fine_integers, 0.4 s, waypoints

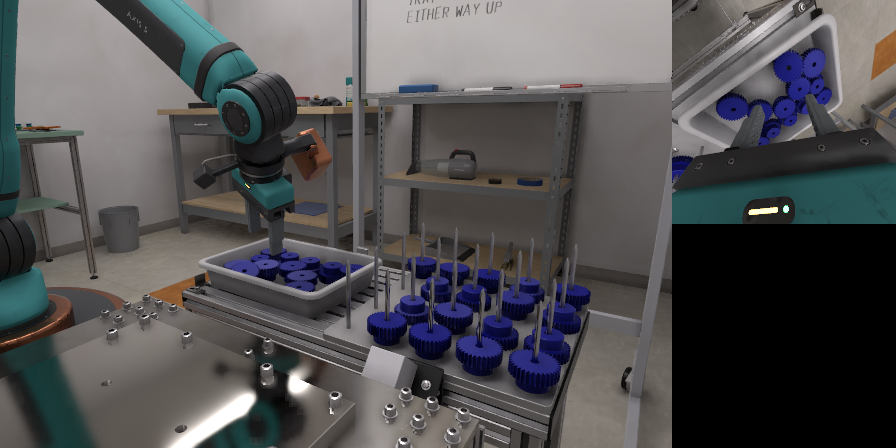R 642 44 96, -17 36 -92, -78 51 35, 58. Camera 960 -615 300, -27 93 -25, 96 28 -1
64202,4388,9603,-14046,27232,6424,5827

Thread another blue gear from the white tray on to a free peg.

60984,2724,8652,-15593,26279,6959,5827
